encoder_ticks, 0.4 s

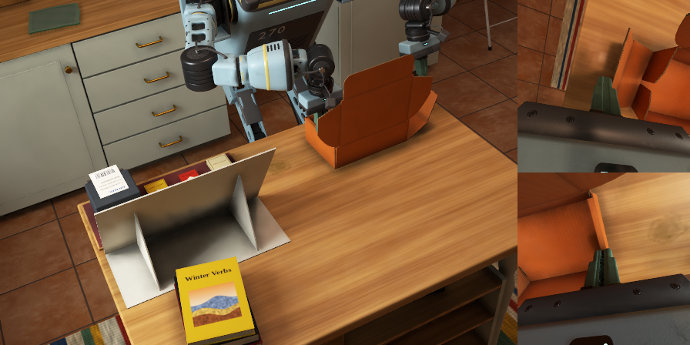R joints 123 28 -89 95 90 -91 66, 534 -116 92, 0 -1 -100, 2 -100 1, 3. L joints 126 52 -90 118 78 -85 71, 518 232 120, 28 0 -96, 8 -100 2, 0. Torso joints 312. Base. Camera 1815 -821 1163, -71 28 -64, 43 90 -9
3450,2372,1032,3131,3070,1009,2796,3,3487,2645,1028,3387,2941,1080,2851,0,312,0,0,2048

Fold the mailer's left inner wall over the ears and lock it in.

3440,2371,1028,3126,3066,1019,2793,6,3526,2469,1056,3215,3120,977,2822,0,313,0,0,2048
